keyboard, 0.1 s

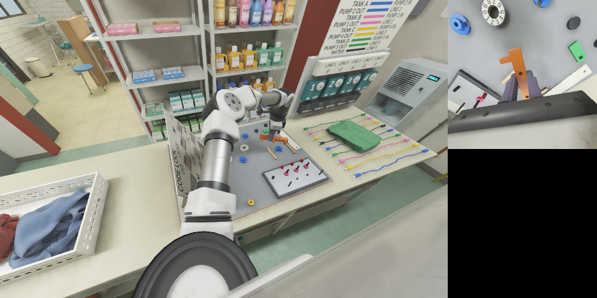R 246 532 582, -1 100 0, 20 0 98, 20. Base. Camera 629, 0 73 68, 100 0 0

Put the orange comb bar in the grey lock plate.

> d6 r1 s8 e7 x9
